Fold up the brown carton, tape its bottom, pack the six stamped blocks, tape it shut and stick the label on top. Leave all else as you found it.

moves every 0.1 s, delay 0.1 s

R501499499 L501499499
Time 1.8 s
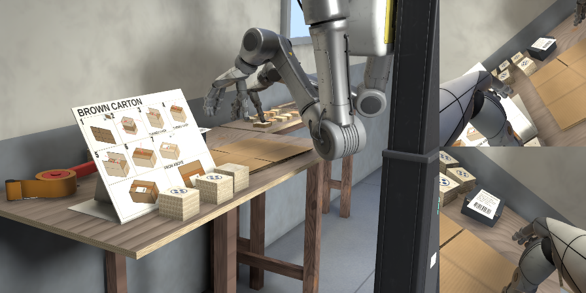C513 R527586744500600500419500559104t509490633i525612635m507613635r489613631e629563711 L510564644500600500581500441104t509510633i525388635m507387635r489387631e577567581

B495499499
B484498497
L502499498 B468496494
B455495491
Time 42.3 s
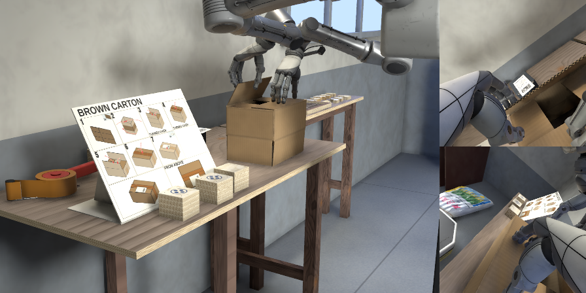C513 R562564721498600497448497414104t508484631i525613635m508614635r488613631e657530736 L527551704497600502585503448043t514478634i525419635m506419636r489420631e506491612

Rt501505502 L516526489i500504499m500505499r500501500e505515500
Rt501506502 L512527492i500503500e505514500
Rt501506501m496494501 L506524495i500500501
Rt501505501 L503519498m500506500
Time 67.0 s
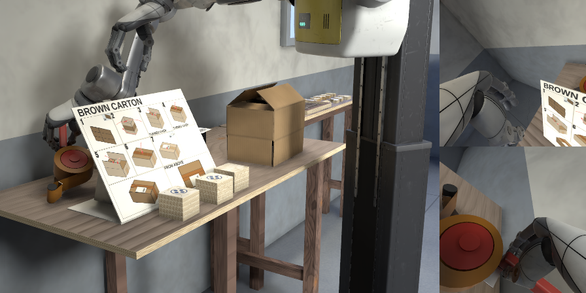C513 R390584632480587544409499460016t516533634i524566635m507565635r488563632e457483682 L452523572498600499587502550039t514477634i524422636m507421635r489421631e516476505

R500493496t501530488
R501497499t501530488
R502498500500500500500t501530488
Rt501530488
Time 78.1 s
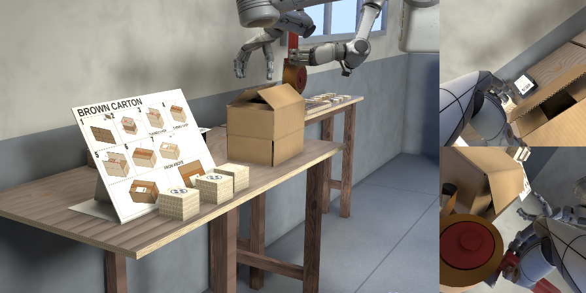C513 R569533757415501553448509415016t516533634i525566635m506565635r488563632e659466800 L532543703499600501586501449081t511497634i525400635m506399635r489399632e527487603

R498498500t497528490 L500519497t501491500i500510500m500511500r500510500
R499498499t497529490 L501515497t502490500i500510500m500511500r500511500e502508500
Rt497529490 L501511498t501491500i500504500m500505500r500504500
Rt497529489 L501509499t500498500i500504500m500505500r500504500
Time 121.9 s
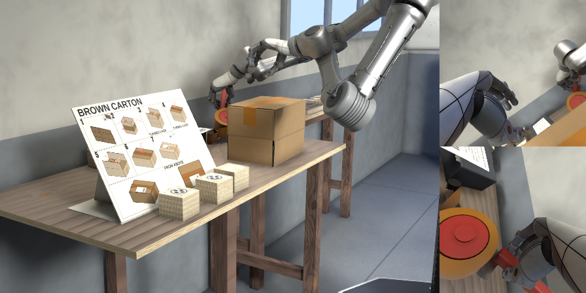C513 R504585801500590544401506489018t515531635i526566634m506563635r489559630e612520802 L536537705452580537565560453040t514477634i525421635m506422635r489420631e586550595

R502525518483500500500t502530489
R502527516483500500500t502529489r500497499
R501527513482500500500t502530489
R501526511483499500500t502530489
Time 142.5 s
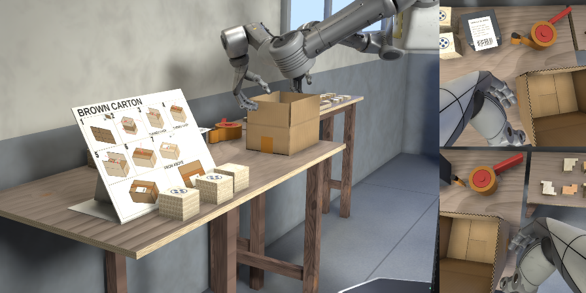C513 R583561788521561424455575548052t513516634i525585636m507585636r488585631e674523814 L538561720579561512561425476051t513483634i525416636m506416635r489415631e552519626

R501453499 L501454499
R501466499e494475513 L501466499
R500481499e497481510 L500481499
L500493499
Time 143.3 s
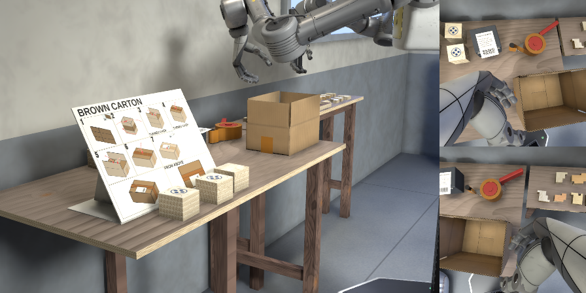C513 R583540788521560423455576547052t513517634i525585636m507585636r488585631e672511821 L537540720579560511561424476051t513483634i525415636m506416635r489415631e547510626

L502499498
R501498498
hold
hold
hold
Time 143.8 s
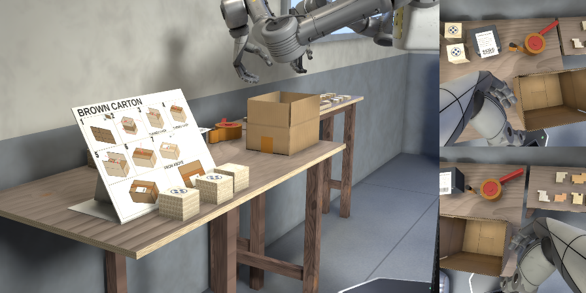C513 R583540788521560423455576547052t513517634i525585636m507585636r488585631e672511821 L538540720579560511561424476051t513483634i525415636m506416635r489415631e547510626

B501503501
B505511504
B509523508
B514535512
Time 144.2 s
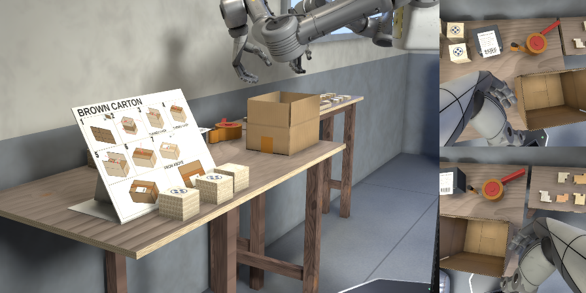C513 R581540786522560423454576546052t513517634i525585636m507585636r488585631e670511819 L536540717579560512561424477051t513483634i525415636m506416635r489415631e546510624

B518545516
B521553519
B522558521
B523560521
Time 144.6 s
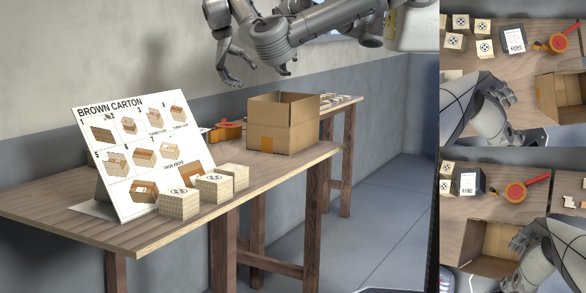C513 R563540762526560425452576544052t513517634i525585636m507585636r488585631e652511803 L521540691579560516562424479051t513483634i525415636m506416635r489415631e538510602

B523559521
B522555520
B519549518
B516540514
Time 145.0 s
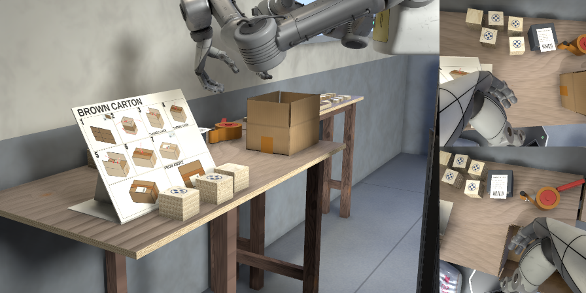C513 R544540733530560426450576541052t513517634i525585636m507585636r488585631e631511779 L506540660577560521563424483051t513483634i525415636m506416635r489415631e528510572

B512530511
B507518507
hold
hold
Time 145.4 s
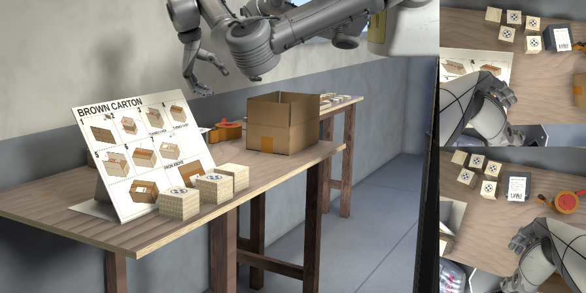C513 R535540719533561427449576540052t513517634i525585636m507585636r488585631e619511766 L500540645577560523563424485051t513483634i525415636m506416635r489415631e524510555

R502500503
hold
hold
hold
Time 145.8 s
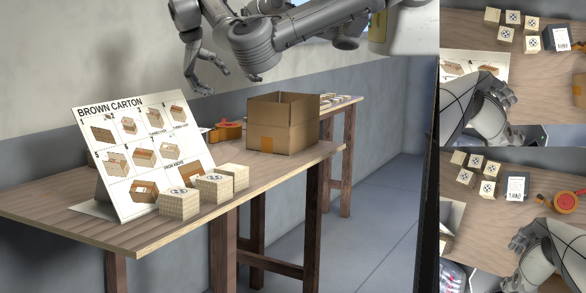C513 R536540721532560427448576540052t513517634i525585636m507585636r488585631e619511766 L501540647577560523564424485051t513483634i525415636m506416635r489415631e524510555

hold
hold
hold
hold
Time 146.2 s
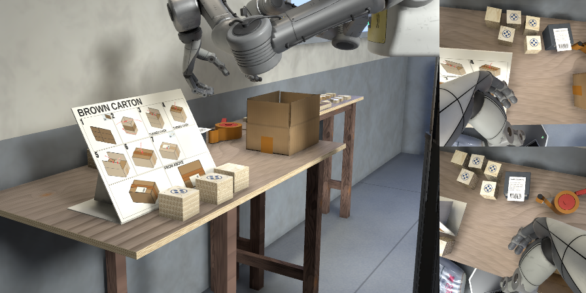C513 R536540721532560427448576540052t513517634i525585636m507585636r488585631e619511765 L501540647577560523564424485051t513483634i525415636m506416635r489415631e524510555

R496501497501497501500i500501500m500501500r500501500 L501501497502503500500t500501500i500499500m500499500r500499500
R490504496502492503500t499496500i500504500m500504500r500505500 L500503495503507501500t499504500i500496500m500496500r500496500
R484508495503488505500t499493500i500508500m500507500r500508500 L500505494505512501500t499508500i500493500m500492500r500492500
R480511493503485507500t498490500i500510500m500510500r500510500 L500506493506516502500t498510500i500490500m500490500r500490500
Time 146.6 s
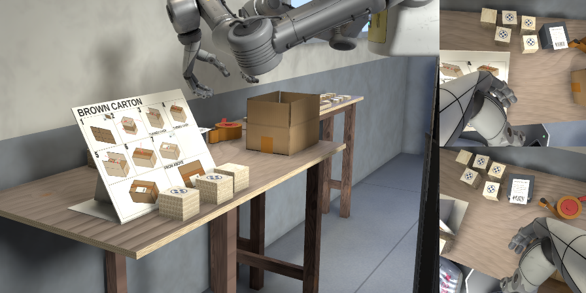C513 R533542720536562431443574537056t513515634i525587636m507587636r488588631e616512765 L501541646578560519563425478056t513485634i525413636m506413635r489412631e524510555

R478512493503484507500t498489500i500511500m500511500r500510500 L500507493507517502500t498511500i500489500m500489500r500489500
R478512493504483507500t498489500i500510500m500511500r500511500 L500506493507517502500t498511500i500489500m500489500r500489500
R478512493504483508500t498490500i500510500m500510500r500510500 L501506493507517502500t498510499i500490500m500490500r500490500
R479512493504484508500t499494499 L501506492507517502500
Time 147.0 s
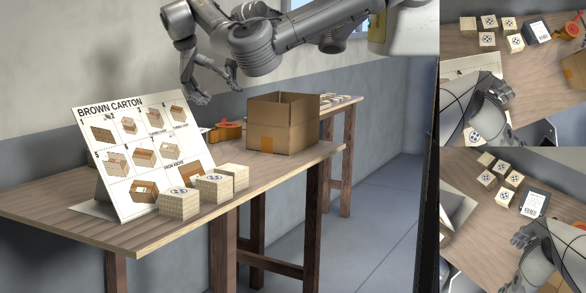C513 R524548718546569444429566524084t510501634i525601636m507601636r488602631e606514763 L500544643579561505556430456084t510499634i525399636m506399635r489398631e524511555

R479512493504484508500 L501507492507517502500
R478512493504483508500 L501507493507517502500t500501500
R478512493504483508500 L501507493507517502500
R479512492504484508500 L501506493507517502500
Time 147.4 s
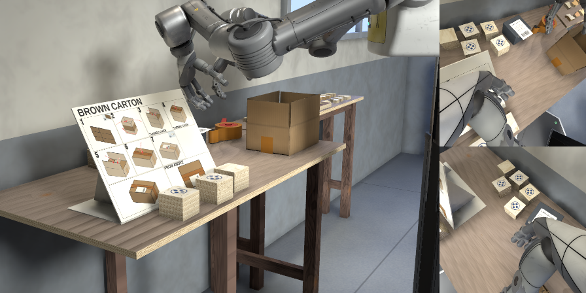C513 R514554716550577460418557508093t510497634i525606636m507606636r488606631e596517759 L500548639577563491544437436093t510504634i525394636m506394635r489394631e524511555

R479512493504484508500 L501506492507517502500
R479512493504483508500 L502506492507517502500
R480512493504483508500 L502506492506517502500
R480512492504484508500 L501506493506518502500
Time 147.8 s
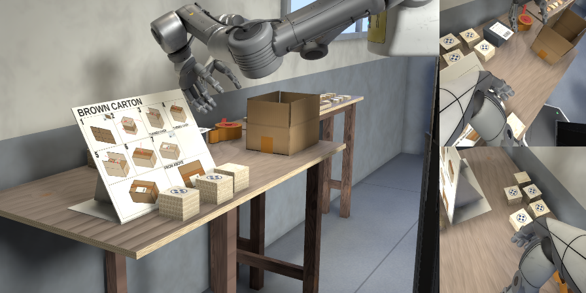C513 R504560714549584476413548489093t510497634i525606636m507606636r488606631e587519755 L500551636571567479527446420093t510504634i525394636m506394635r489394631e525512556

R480512493503484508500 L501506493507518501500
R479513493503483507500 L502506492507517501500
R480512493504483507500 L502506492507517502500
R480511493504484508500 L502506492507517502500
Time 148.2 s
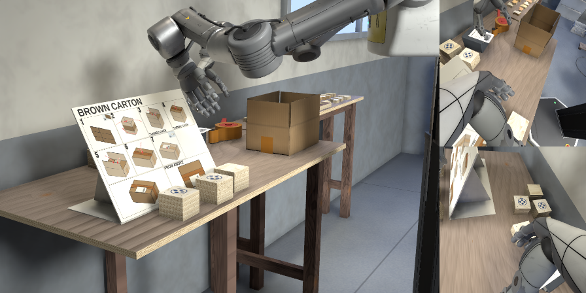C513 R495566712545589492414540469093t510497634i525606636m507606636r488606631e579520750 L500554633563571468506455411093t510504634i525394636m506394635r489394631e525512558

R480512493504484508500 L502506492506517502500
R480513493504483508500 L502506492506517502500
R480512493504483508500 L502506492507517502500
R481512494504483508500 L502506491507517502500
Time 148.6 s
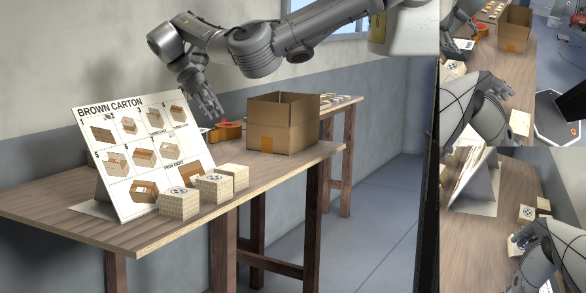C513 R485572710535594507420533450093t510497634i525606636m507606636r488606631e572521745 L500558629552576461484464408093t510504634i525394636m506394635r489394631e525512560

R481512493504483508500 L502506491507517502500
R481513493504484508500 L502506492507517502500e496493503
R480512493503484508500 L502506492506517502500e495489501
R481512494503483507500 L502506491506517502500e496492501
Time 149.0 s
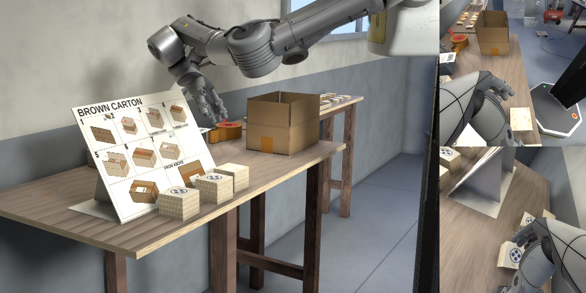C513 R476578708521596519431528433093t510497634i525606636m507606636r488606631e566521740 L500561626539582458462472412093t510503634i525394636m506394635r489394631e524512560

R481512494504483507500 L502506491507517501500
R482512495504484508500 L502506491507517501500
R485509495503487507500 L502506491507517502500e498496500
R490507496502490505500 L503506490507517502500e496491498
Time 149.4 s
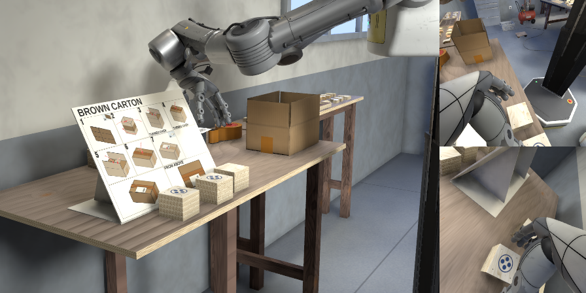C513 R467584707506596527447526419093t510497634i525606636m507606636r488606631e561521735 L499564623526587458441480422093t510503634i525394636m506394635r489394631e524511559

L502506490507517502500e497493498
L502506491507517502500
L502507491507517502500
L502506490507517502500e499498497
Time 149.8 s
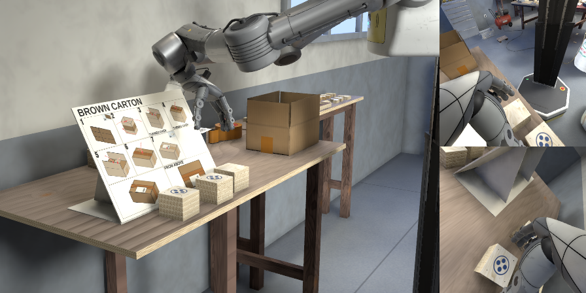C513 R465585706501596528451525417093t510497634i525606636m507606636r488606631e559522733 L499568619513592462423485437093t510503634i525394636m506394635r489394631e523509556

R501499499 L502506490506517502500e496491497
L502506490506517501500e497493497
L502507490507517501500
L501507490507517502500
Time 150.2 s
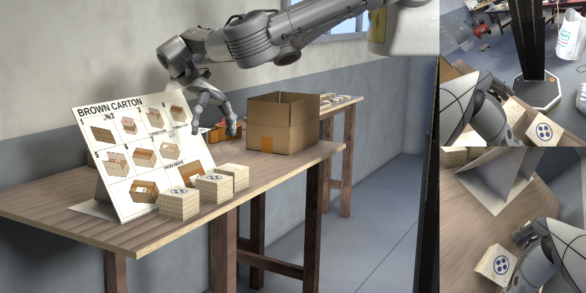C513 R465585706501596528451525417093t510497634i525606636m507606636r488606631e559522733 L499571616502595470410488458093t510503634i525394636m506394635r489394631e522507554

L502506490507517502500
L502506489507518502500
L501507489506517502500
L501507490506517502500
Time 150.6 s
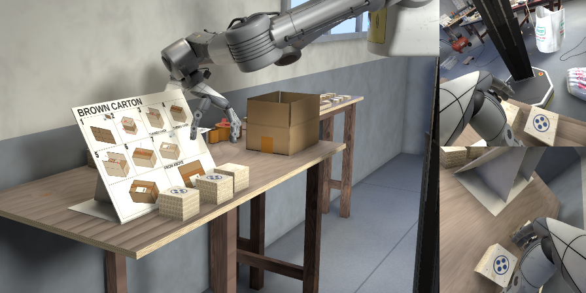C513 R465585706501596528451525417093t510497634i525606636m507606636r488606631e559522733 L499574612492598481402488481093t510503634i525394636m506394635r489394631e523508550

L501507490507517501500
L502507490507517501500
L501507489507517502500
L501506490507517502500
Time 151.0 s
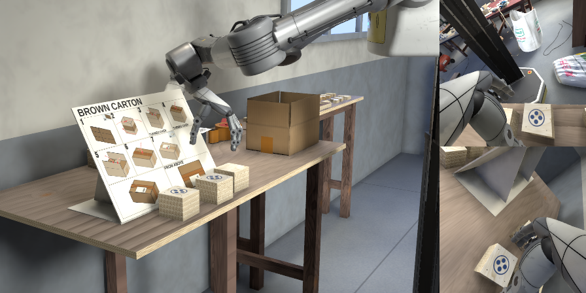C513 R465585706501596528451525417093t510497634i525606636m507606636r488606631e559522733 L499578609487599494401487505093t510503634i525394636m506394635r489394631e525510545

L501506490506517502500
L501507490506517502500
L500508490507517502500
L500507489507517502500
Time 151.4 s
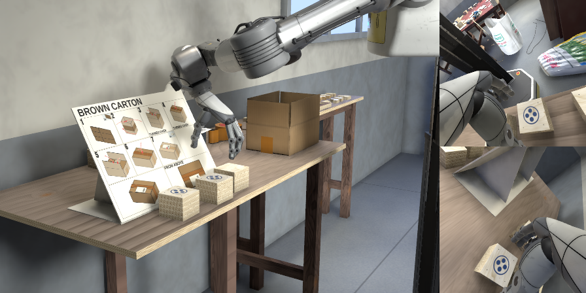C513 R465585706501596528451525417093t510497634i525606636m507606636r488606631e559522733 L499581606484598507406482529093t510503634i525394636m506394635r489394631e526511540

L500507489507517502500
L501507490506516502500
L501505492505513501500
L501503494504510501500
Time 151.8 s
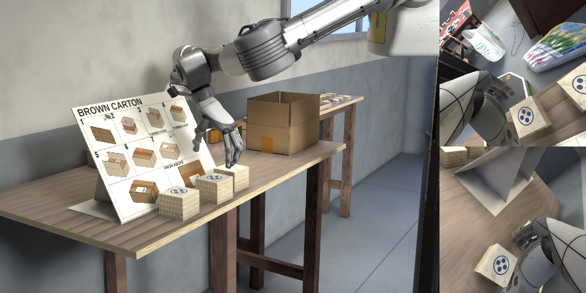C513 R465585706501596528451525417093t510497634i525606636m507606636r488606631e559522733 L498584602485597521416476549093t510503634i525394636m506394635r489394631e528511535

L500501496
hold
L501499500500500500500
hold
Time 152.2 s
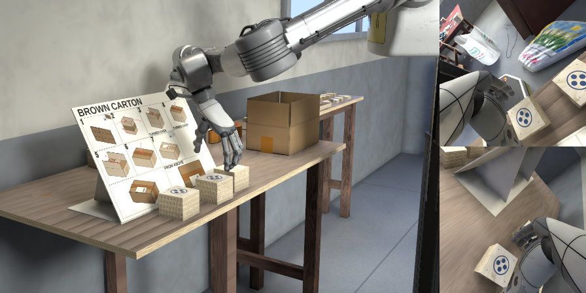C513 R465585706501596528451525417093t510497634i525606636m507606636r488606631e559522733 L498585601485596524419474553093t510503634i525394636m506394635r489394631e529511532

hold
hold
R501504499 L501505498
R501511499 L502512498
R501519499 L502520498501501500500
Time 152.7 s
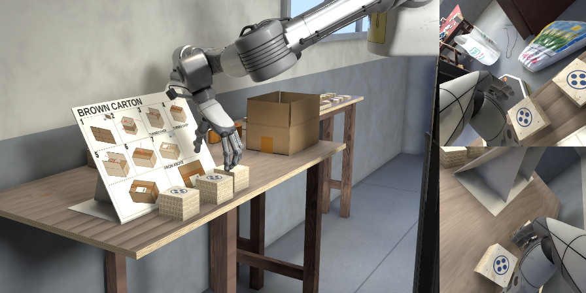C513 R465586706501596528451525417093t510497634i525606636m507606636r488606631e559522732 L498586601485596524419474553093t510504634i525394636m506394635r489394631e529512533

R500523499 L502524497
R501526499 L502527497
R501525499 L501526498
R502520500 L501521500
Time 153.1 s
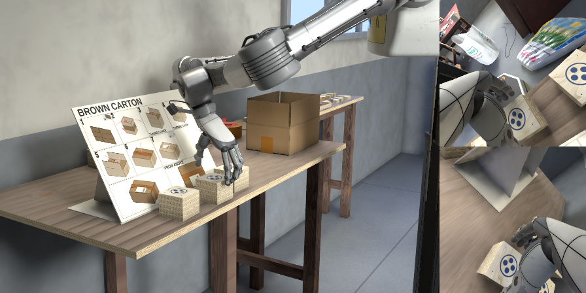C513 R464596706502596528451525417093t510497634i525606636m507606636r488606631e558525729 L499596600486596525420474554093t510503634i525394636m506394635r489394631e531517534

R502514500 L502515499
R501507499 L502507499
R501501498
hold
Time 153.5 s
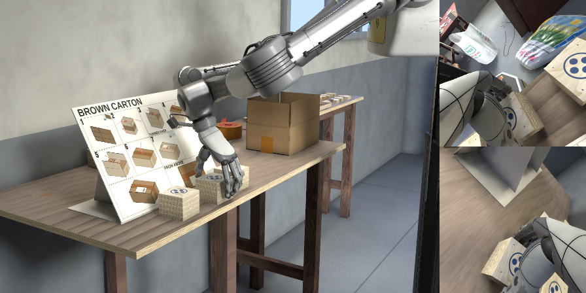C513 R464603706501596528451525417093t510497634i525606636m507606636r488606631e558527726 L499603600486596525420474554093t510503634i525394636m506394635r489394631e532520536

hold
Rt500503501i500499500m500499500r500497500 Lt500498500i500501500m500502500r500502500
Rt501506501i500496500m500496500r500494500 Lt501495500i500504500m500505500r500506500
Rt501509500i500492500m500492500r500491500 Lt501492500i500507500m500509500r500509500
Rt502509500i500490500m500490500r500490500 Lt502490500i500509500m500510500r500510500
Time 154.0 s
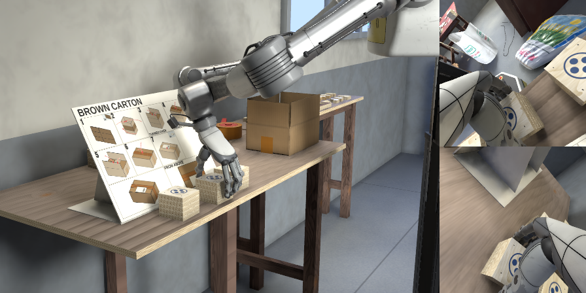C513 R464603706501596528451525417086t510501634i525603636m507603636r488601631e558527726 L499603600486596525420474554086t510500634i525397636m506398635r489398631e532520536

Rt501509500i500490500m500489500r500494500 Lt501495500i500510500m500505500r500505500
Rt499500500i500501500m500502499r500499500 Lt500501500i500504500m500505500r500505500
Rt500509500i499498500m500501499 Lt500498500i500499500m500501500r500504500
Rt500521499i499492500m500498499 Lt501486500i500503500m500503500
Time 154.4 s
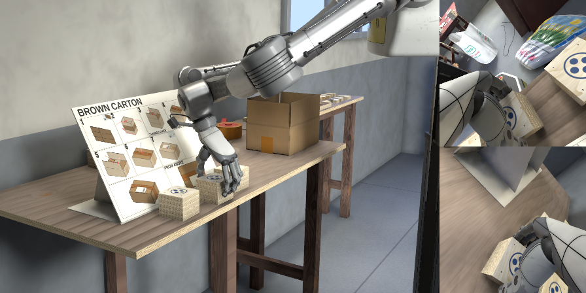C513 R464603706501596528451525417075t511506634i525596636m507597635r488595631e558527726 L499603600486596525420474554075t511496634i525405636m506406635r489407631e532520536

Rt501527498i499487500m500494500 Lt502474499i499511500m500505500
Rt500523498r500496500 Lt502468497i499516500m500508499r500504500
Rt501527496i499481499m500488499r500494500 Lt502471497m500509499r500505500
Rt501527496 Lt502471496i499517499m500511498
Rt501527496r500494500 Lt502471496
